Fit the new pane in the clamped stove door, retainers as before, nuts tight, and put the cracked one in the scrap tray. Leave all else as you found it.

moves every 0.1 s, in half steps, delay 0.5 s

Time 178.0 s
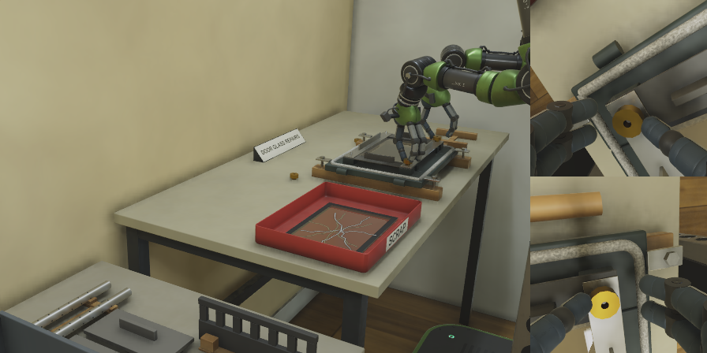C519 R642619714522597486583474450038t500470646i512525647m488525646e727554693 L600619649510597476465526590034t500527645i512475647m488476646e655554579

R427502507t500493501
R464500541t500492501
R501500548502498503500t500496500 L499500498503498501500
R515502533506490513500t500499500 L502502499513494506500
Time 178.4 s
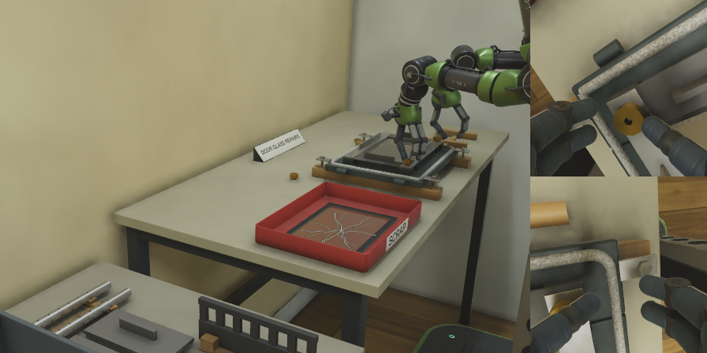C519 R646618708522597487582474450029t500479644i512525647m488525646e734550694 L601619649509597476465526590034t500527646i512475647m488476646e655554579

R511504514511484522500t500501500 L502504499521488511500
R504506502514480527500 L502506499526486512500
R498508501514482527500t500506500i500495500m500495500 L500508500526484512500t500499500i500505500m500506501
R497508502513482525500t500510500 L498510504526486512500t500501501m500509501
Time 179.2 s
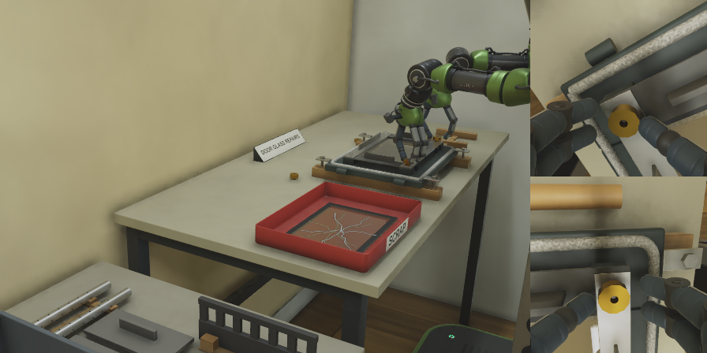C519 R638620713511599494589487457034t500473645i512525647m488525646e730552694 L600620649505599489458513590032t500524645i512475647m488476646e659552575

Rt500507497i500495498m500496498 L498500501500502500500t500497500i500502500m500502500
R498500501500502500500t500518493i500488495m500489495 Lt500495500i500503500m500501500
Rt500518492i500487495m500487495 Lt500497499i500503499m500504499
Rt500520491i500485494m500485494 Lt500483493i500514495m500515494
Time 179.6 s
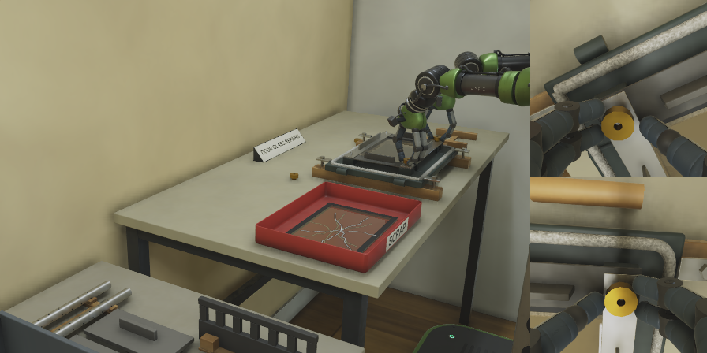C519 R637621713501600500593499463021t500481645i512519647m488519646e736549694 L600621650500600500453501588027t500525646i512481647m488482647e664549571

Lt500476488i500520491m500521491
Rt500522489i500482492m500482493 Lt500479490i500518493m500519492
Rt500524487i500480491m500480491 Lt500477489i500520492m500520491
Rt500527485i500478490m500478490 Lt500475487i500522490m500522489
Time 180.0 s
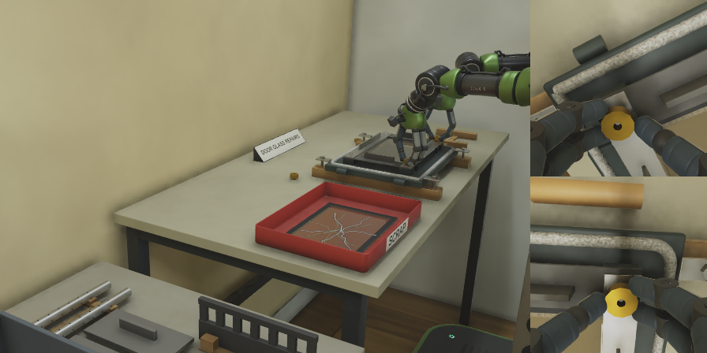C519 R637621714500600500593500462015t500484644i512516646m488517646e737549695 L600621650500600500453500588020t500520645i512483647m488484647e664549571

Lt500474486i500523489m500523488
R502496499
Lt500474486m500524489
Lt500473485i500524488m500524488
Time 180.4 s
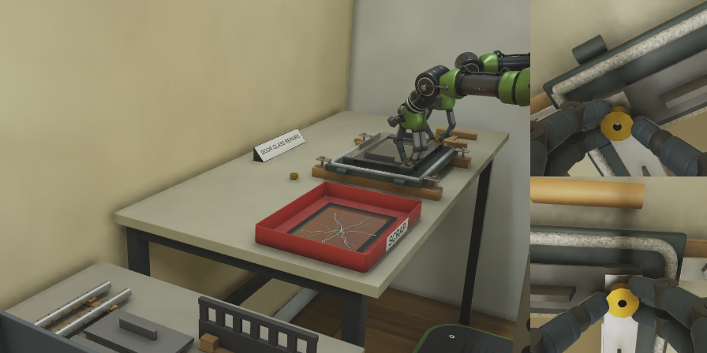C519 R637621714500600500593500462014t500485644i512516646m488516645e737549695 L600621650500600499453501589015t500517644i512484646m488486646e664549571

hold
hold
R502498499500530500500 L500498500501530502500t500472485i500525488m500525487
R503498498500560500500 L502498499500560500500
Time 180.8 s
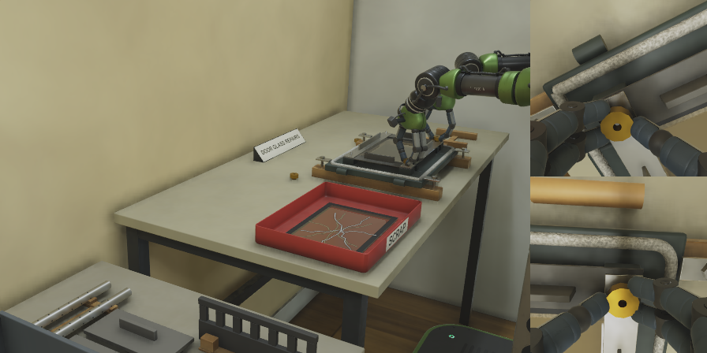C519 R637621714500600500593500462013t500485644i512515645m488516645e737549695 L600621650500600499454501589014t500517643i512485646m488486646e664549571

R503498501500586500500 L502498499502586499500
R503498501500606500500t500526486i500480491m500480491 L502498499502606499500
R504496500503618501500 L502498499504618500500
R501498497500500500500 L501500497500500500500
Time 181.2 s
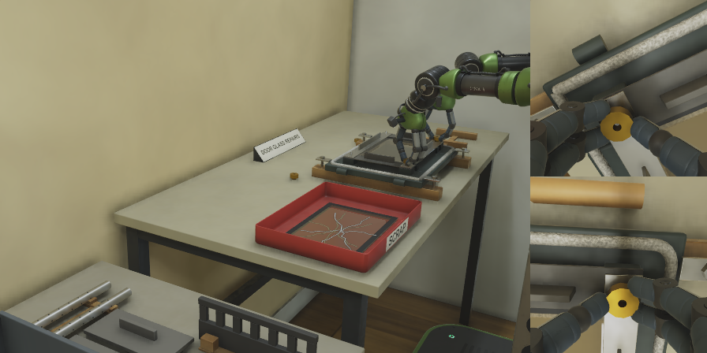C519 R637621714501600500591499459013t500485644i512515645m488516645e737549695 L600621650500600499457501590014t500517643i512485646m488487646e664549572

hold
hold
hold
hold
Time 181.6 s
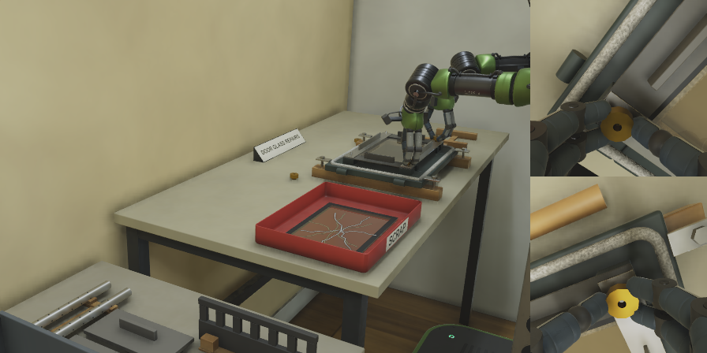C519 R637621714501600499561499421013t500485644i512514645m488515645e734551702 L600621650500600498504502600013t500517643i512486645m488487645e666551579

R500500500500500500500
Rt500525487m500481492
hold
hold
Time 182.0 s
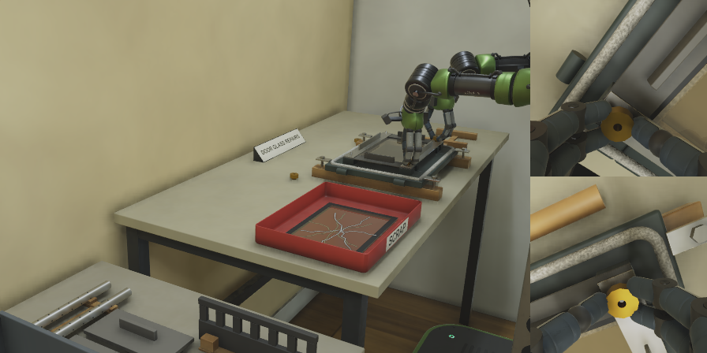C519 R637621714501600499567499426013t500485644i512515645m488515645e733551702 L600621650500600498496502600013t500517643i512486645m488487645e666551579

hold
Rt500514494i500488496m500489496 L501500497500534500500
R501498497t500501500i500499500m500499500 L501500497500566500500
R501498497503498501500t500499500i500501500m500501500 L501500497502590499500
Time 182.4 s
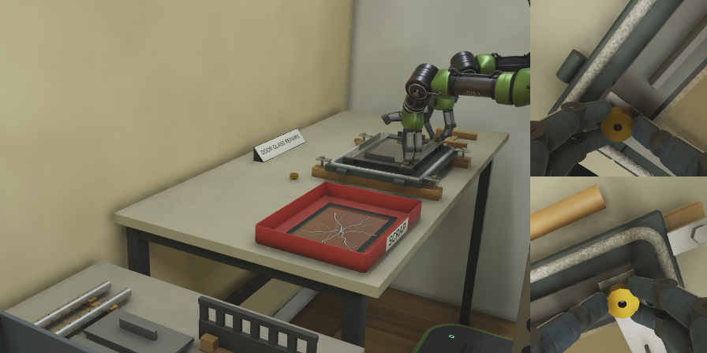C519 R637621714501600499567498426013t500485644i512515645m488515645e733551702 L600621650500600498495502600013t500517643i512486645m488487645e666551579

R501498497t500498500i500502500m500502500 L501500497502598499500t500473485i500523488m500523488
R501486497t500497500i500503500m500504500 L501498497503602498500
R501472497501498502500t500493500i500508500m500508500 L501498497503598498500
R501468497t500491500i500509500m500509500 L500498500502580499500
R500510500500500500500t500492501 L500500500498470501500
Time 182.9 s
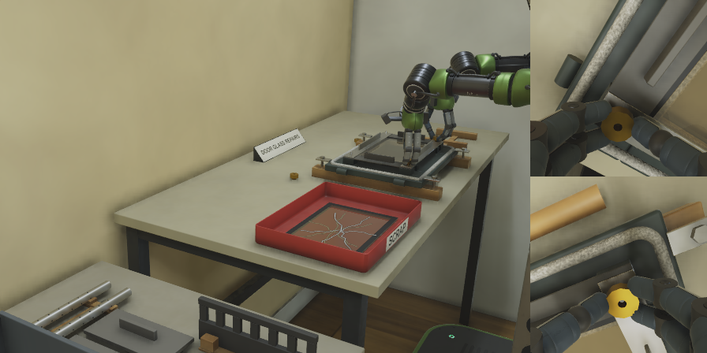C519 R637621714501600499567498426014t500484644i512516646m488516646e733551702 L600621650500600498512502599013t500517643i512486645m488488645e665552581

R500522500t500496501m500504501 Li500525488m500521490
hold
hold
hold
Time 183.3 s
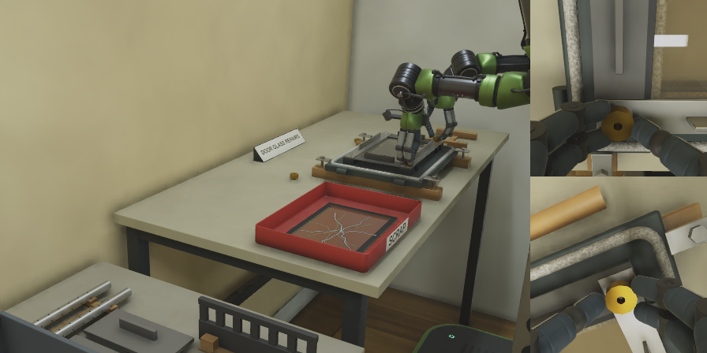C519 R637619714500600500568500426023t500480644i512519646m488520646e734550703 L600621650499600500564501576013t500517643i512485645m488489645e660555588

R498488501 Lt500486494i500513495m500512495
R496474505500502500500t500499500 Lt500501500i500501500m500501500
R482462520499504498500 Lt500501500i500499500m500499500
R463462539499508498500 L499496498t500502500i500497500m500497500
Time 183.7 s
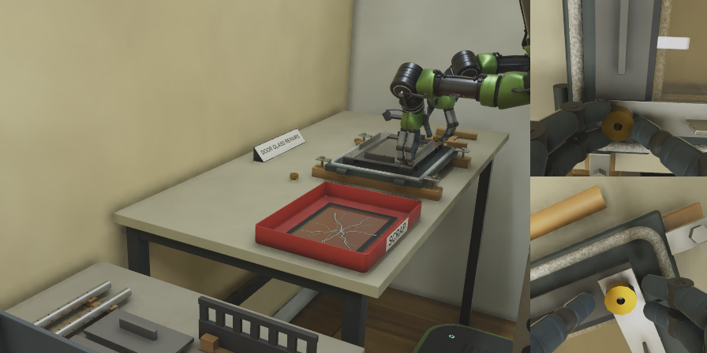C519 R637620714500600500568500426037t500473645i512527646m488527647e734550703 L600621650499600498555502584013t500517643i512486645m488488645e661555587

R440472562499512498500t500499500 L497482499t500503500i500496500m500496500
R425486581499516498500 L491468501502496499500t500508501i500491500m500488500
R415496591499518498500 L469458507500490500500t500511501i500491500m500488500
R411498596499520498500 L443460514500480500500t500507502m500490501
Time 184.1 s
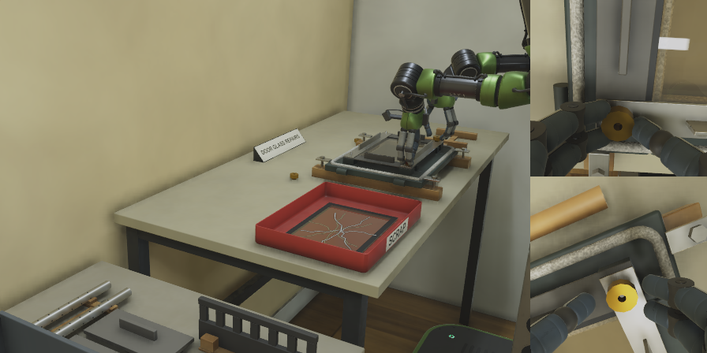C519 R637619714500600500568500426037t500473645i512527646m488527647e734550702 L600621650499600498554502584014t500518643i512485645m488488646e661555587

R411500596497520499500 L413472522498470501500t500502501i500496501
R412500598497520499500 L393486528497464499500
R414500597499518498500 L380496530496460500500t500499500
R413498595499518498500 L374498532497458502500
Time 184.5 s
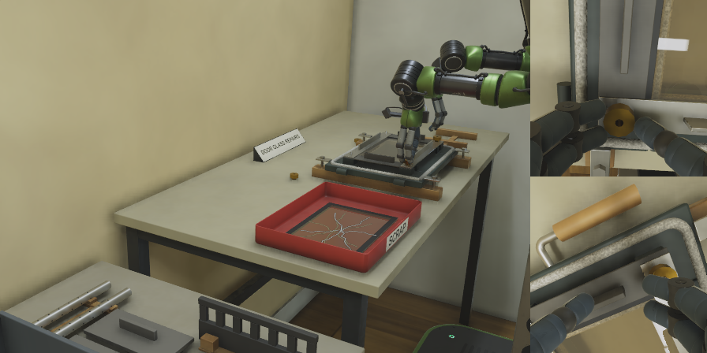C519 R628614723501600499563498422038t500472645i512527646m488527647e723555696 L600619649499600499554502584023t500522644i512480646m488483646e662555587

R414498594499518498500 L376500531498456501500
R417502590497518499500 L375498529498456501500
R424516583497516499500 L377498528498458501500
R434534573498516501500 L378498530497458502500
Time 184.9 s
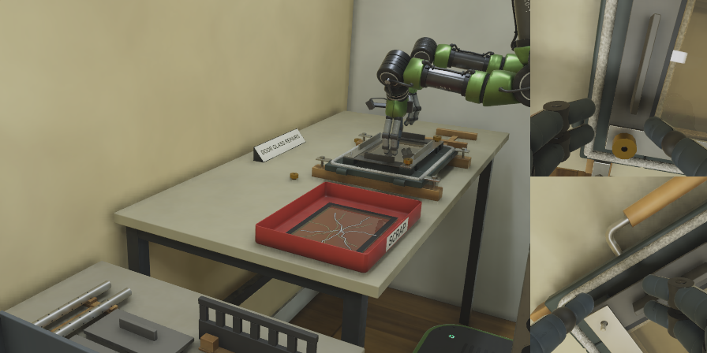C519 R613614740502600497553496415038t500471645i512527646m488527647e702561697 L587614653499600498540502592038t500528645i512473646m488473647e654558594

R446554561500514500500 L378500530497458502500
R456564550500510500500 L380502530497458502500
R468558536500506500500 L390516527498462501500
R480542524501504502500 L404532523498466501500
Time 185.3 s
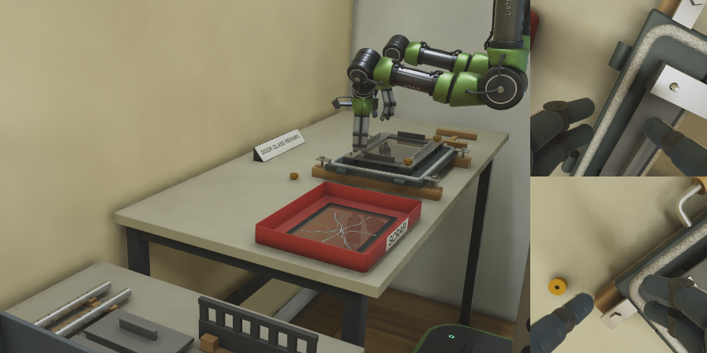C519 R597614757503600495543494410038t500471645i512527646m488527647e680561706 L564614658500600496515504599038t500528645i512473647m488473647e638561604

R488524512501504502500 L420552518498472501500
L434564514498478501500
L452560510499484503500
L469546507501488502500
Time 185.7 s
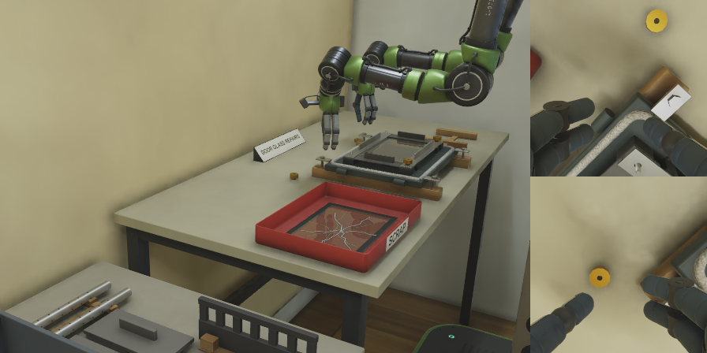C519 R585624770503600493535492407038t500471645i512527646m488527647e664557716 L540614664502600494486506599038t500528645i512473647m488473647e617560614

L484526505
L494510501
hold
hold
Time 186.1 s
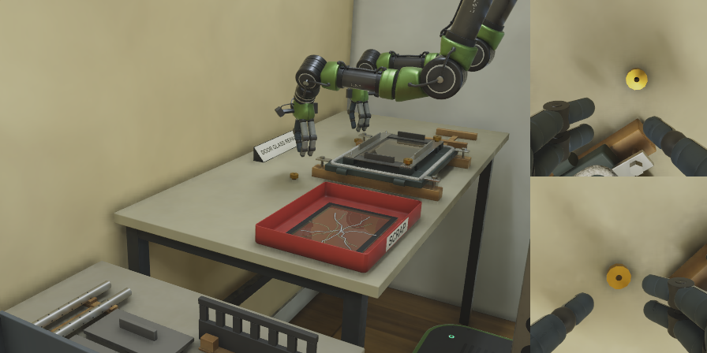C519 R583628772503600493533492406038t500471645i512527646m488527647e662556717 L526622668503600493471508595038t500528645i512473647m488473647e608558618

hold
hold
hold
L503496498
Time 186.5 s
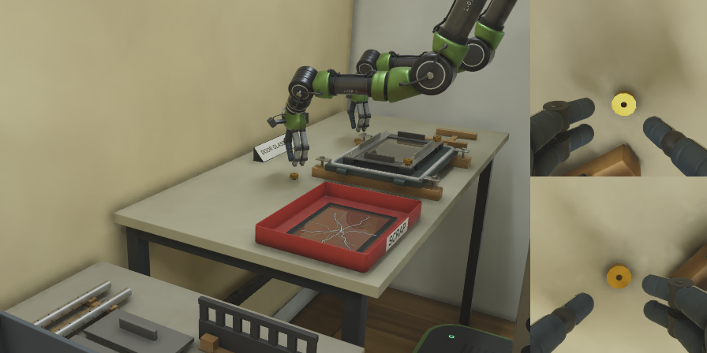C519 R583628772503600493533492406038t500471645i512527646m488527647e662556717 L522628669504600494466507594038t500528645i512473647m488473647e604556620

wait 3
R506514499m500499500 L501516502i500501500m500501500
R508532498t500504499i500498500m500496499 L502534503t500499500
R508548498t500501500i500501500m500499500 L500550504
R505554497t500506499i500496500m500495499 L500554504t500497500i500504500m500504500
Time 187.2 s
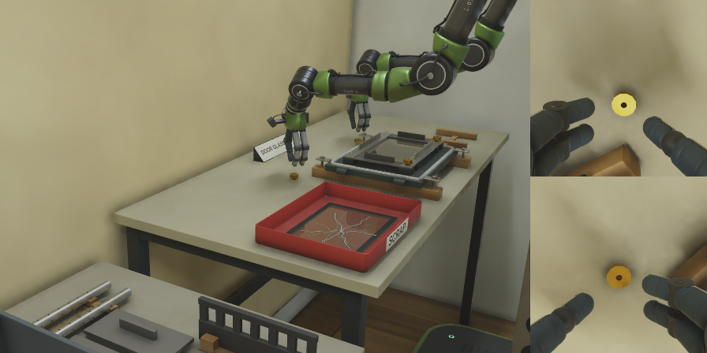C519 R583628772503600493533492406038t500471645i512527646m488527647e662556717 L522628669503600494466507594038t500528645i512473647m488473647e604557620

R503544498t500502500i500498500m500497500 L501546502t500489500i500511500m500511500
R503530498t500510500i500489500m500490500 L503530501t500492498i500507498m500507498
Rt500511497i500492498m500491498 Lt500499500i500503500m500502500
Rt500501500i500498500m500498500 L502502499t500496500i500504500m500504500
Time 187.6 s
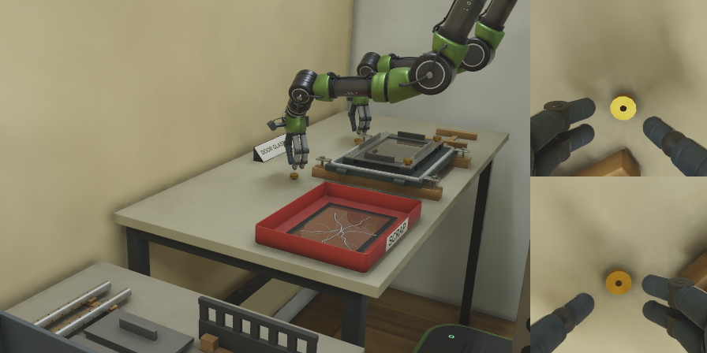C519 R584632772503600493533492406036t500473645i512526646m488525646e662556717 L522632669503600494466507594037t500528645i512473647m488474647e603556620

Rt500500501i500496501m500500501 Lt500498501m500503501
Rt500507498i500494499m500493498
Rt500520492i500484495m500483494 Lt500496499i500504499m500504499
Rt500530483i500476489m500475488 Lt500483492i500513494m500513494
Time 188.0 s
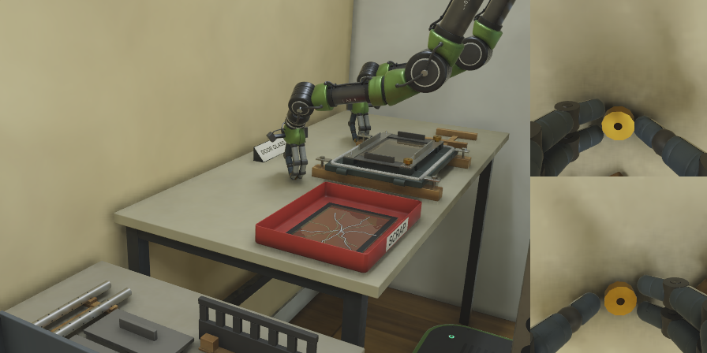C519 R584639772503600493533492406024t500479645i512521646m488520646e660556718 L522639670503600494466507594021t500520644i512481646m488482646e601555622

Rt500523489i500482492m500481492 L502498499t500473485i500521490m500522490
R502490499t500520491m500482493 L502490499t500476487i500519491m500520491
R502478499m500481492 L502478499t500476488i500521491m500521491
R502454496500498500500i500482492 L504452500t500474486i500524489m500524489
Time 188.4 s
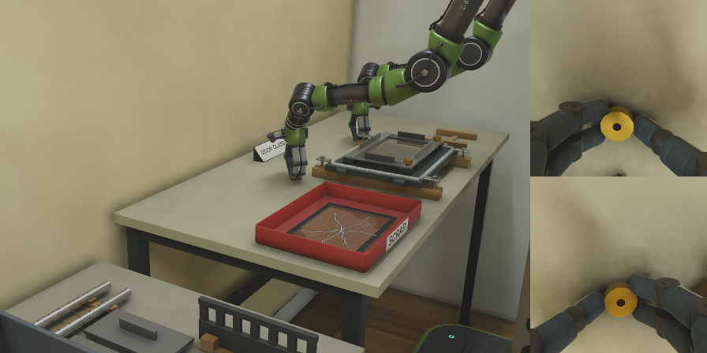C519 R584639772503600493533492406017t500483644i512517646m488516646e660556718 L522640669503600494466507594019t500519645i512483647m488483647e601555622

R506430491500496500500 L512428500498498501500t500473485i500525488m500525488
R514412473500486500500 L531410500498494501500
R524404451500476500500 L555406502500490500500
R535414427500462500500t500523489i500480491m500479491 L584414503500484500500
